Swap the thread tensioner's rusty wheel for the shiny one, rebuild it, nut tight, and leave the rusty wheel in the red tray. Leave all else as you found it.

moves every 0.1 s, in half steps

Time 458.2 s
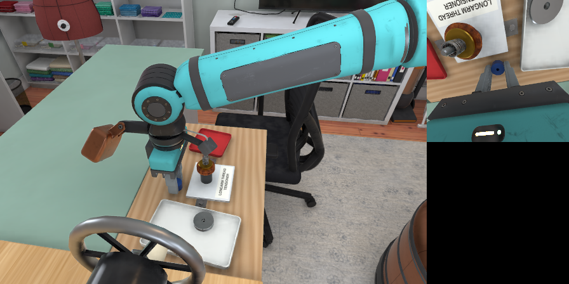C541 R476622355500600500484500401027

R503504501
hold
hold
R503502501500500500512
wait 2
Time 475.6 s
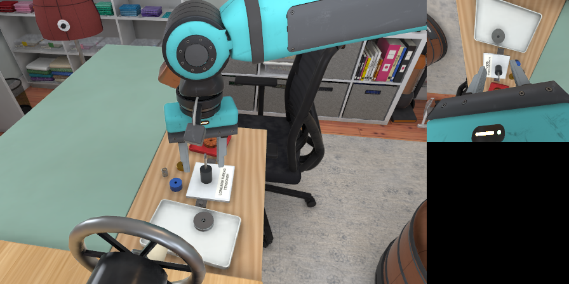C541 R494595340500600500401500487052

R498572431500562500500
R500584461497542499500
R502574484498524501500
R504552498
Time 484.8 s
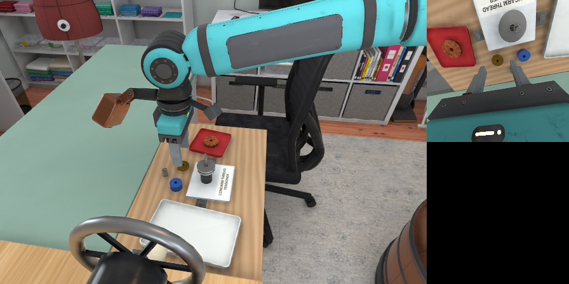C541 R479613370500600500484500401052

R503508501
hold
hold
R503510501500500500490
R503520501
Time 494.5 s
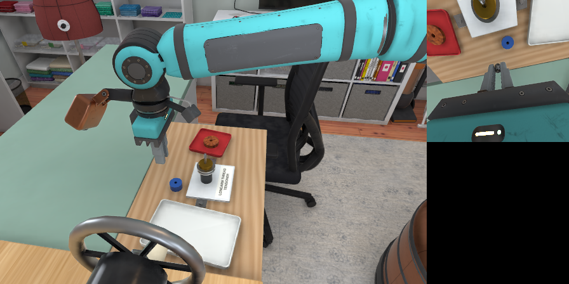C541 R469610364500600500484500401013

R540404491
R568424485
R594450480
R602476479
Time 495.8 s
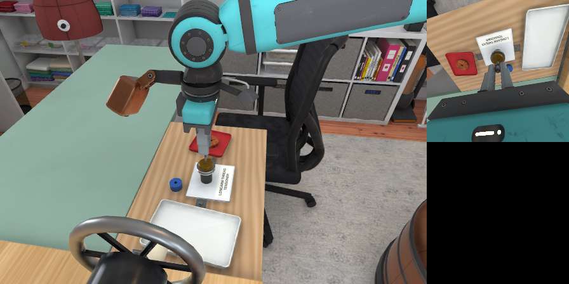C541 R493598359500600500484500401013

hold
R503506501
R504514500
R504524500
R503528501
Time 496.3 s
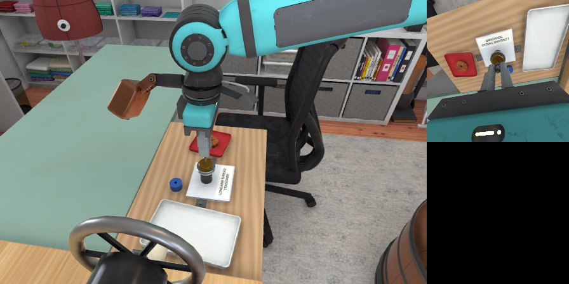C541 R494600359500600500484500401013

R503530501
R503528501
R502522499
R502516499
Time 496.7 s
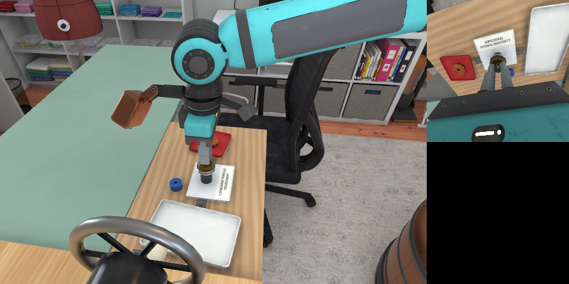C541 R494606359500600500484500401013

hold
hold
R503500501
hold
hold
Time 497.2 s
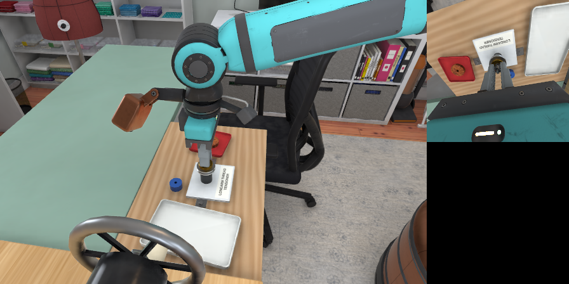C541 R494607359500600500484500401013

R503500501500500500528
hold
hold
hold
R503498501
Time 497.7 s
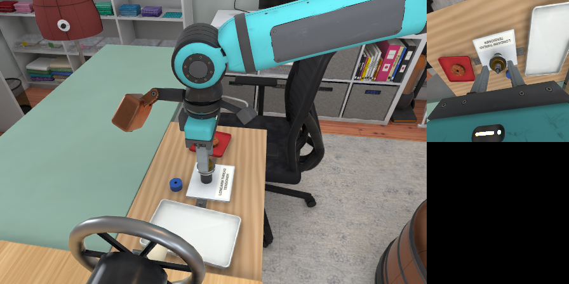C541 R494607359500600500484500401041

R503486501
R500470500
R495446498
R483434496
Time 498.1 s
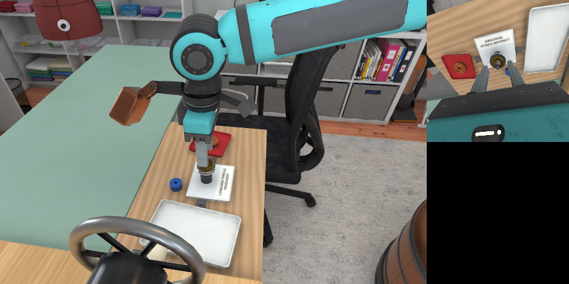C541 R493603359500600500484500401041

R452454490
R426494485
R419544481
R436574484
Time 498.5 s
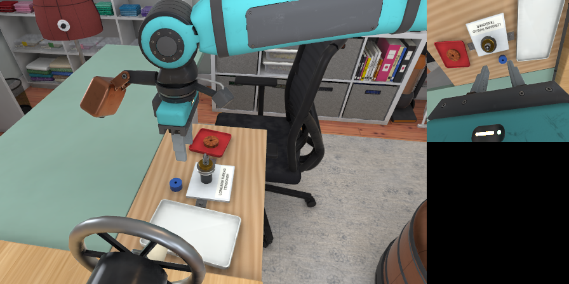C541 R481599356500600500484500401041

R466580491
R486572498
R498552501
R501534502
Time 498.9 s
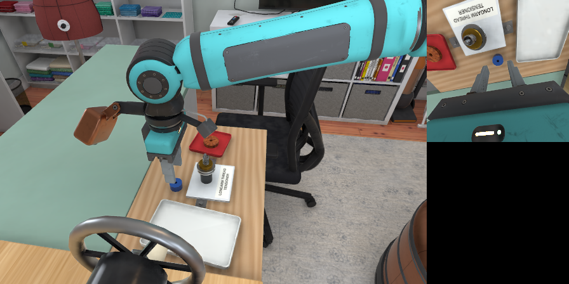C541 R477611355500600500484500401041

R503516501
hold
hold
hold
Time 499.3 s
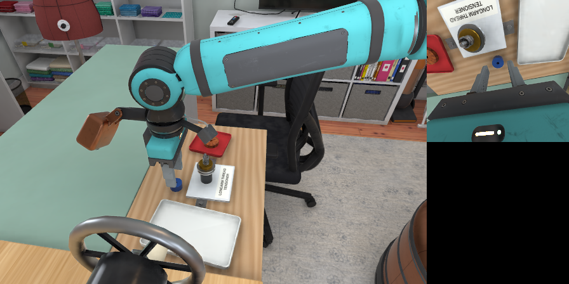C541 R477614355500600500484500401041

R503508501
R503518501
R503530501
R500534500
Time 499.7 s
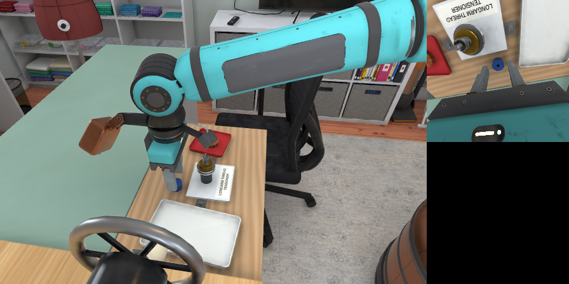C541 R477618355500600500484500401041

R500530500
R502522499
hold
R503504501
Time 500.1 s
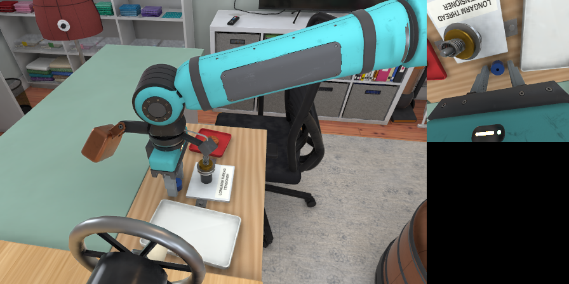C541 R477622355500600500484500401041

hold
hold
R503500501500500500460
hold
hold
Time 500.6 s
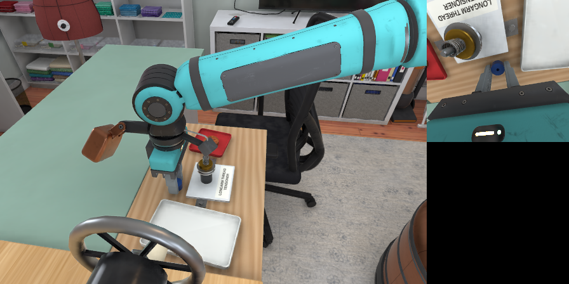C541 R477622355500600500484500401027

hold
R502496499
R502492499
R503484501500494500500
R503474501500482500500
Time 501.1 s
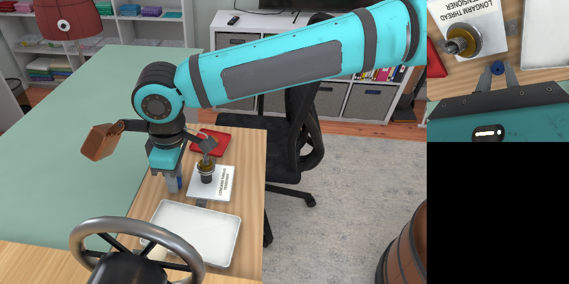C541 R476620355500600500486500401027

R503462501500464500500
R503450501500446500500
R503440501498428501500
R503436501498416501500
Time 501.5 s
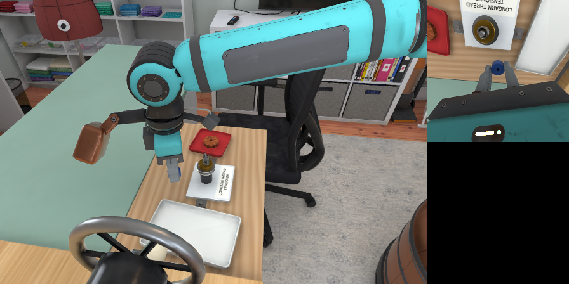C541 R477612355500600500517500402027

R503432501498404501500
R502432499500394500500
R507434501500384500500
R514438502500380500500
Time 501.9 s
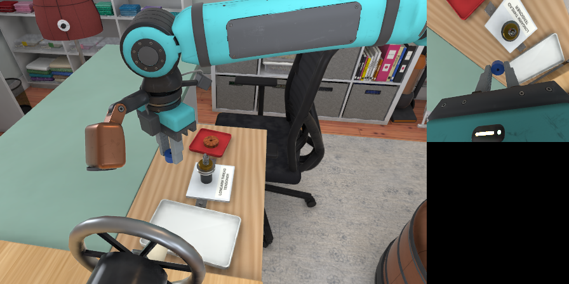C541 R477600355500600500576500434027

R530448509500378500500
R546464510500378500500
R558480514499378498500
R565492513499380498500
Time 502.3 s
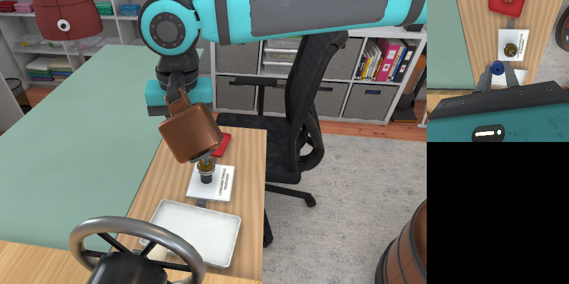C541 R485592357500600500598500519027

R558504514500382500500
R548518510502388499500
R532526508502396499500
R517528504502406499500
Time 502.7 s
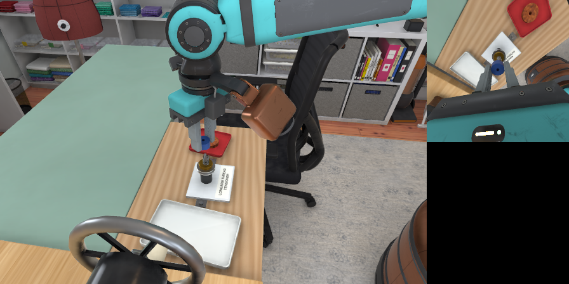C541 R493595359500600500561500579027

R507524501500418500500
R504518500500432500500
R503510501500452500500
R503504501500476500500
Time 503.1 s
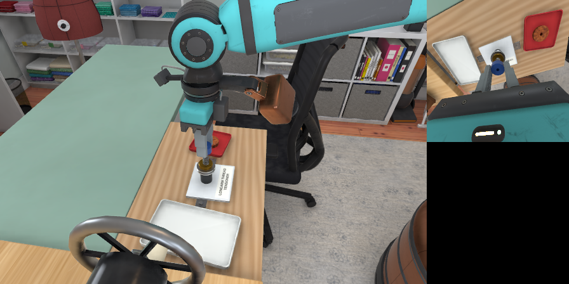C541 R493598359500600500525500597027

hold
hold
R503504501500500500500
R503508501
R503512501
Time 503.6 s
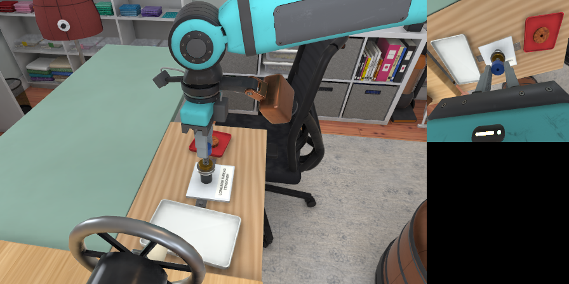C541 R494599359500600500524500597027

R503512501
R503512501
R503510501500508500500
R503506501500546500500
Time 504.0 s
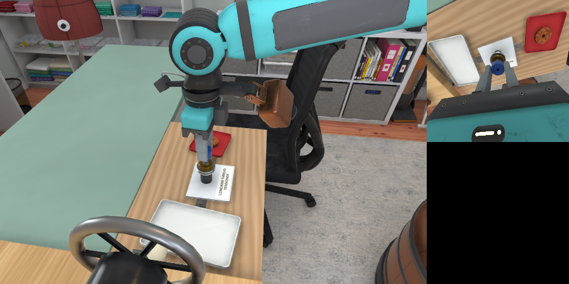C541 R494601359500600500524500597027

R503504501500590500500
R503504501500618500500
R503504501500626500500
R503504501500628500500
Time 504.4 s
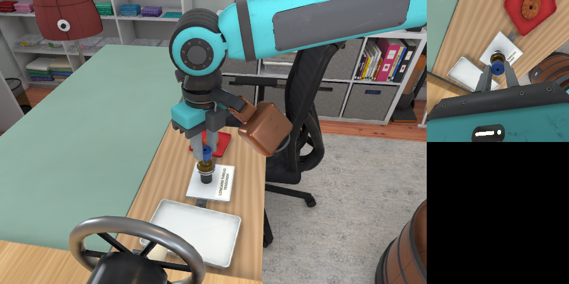C541 R494601359500600500573500569027

R503504501500628500500
R503504501500628500500
R503504501500628500500
R503504501500630500500
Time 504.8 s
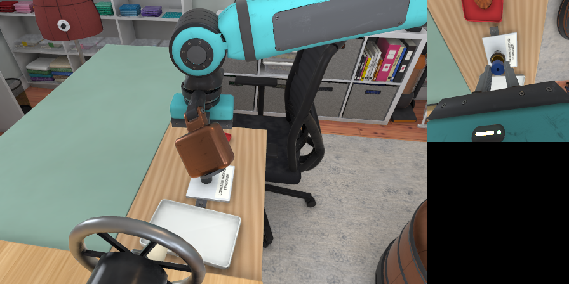C541 R493601359500600500600500492027

R503504501500630500500
R503504501500628500500
R503504501500628500500
R503504501500628500500
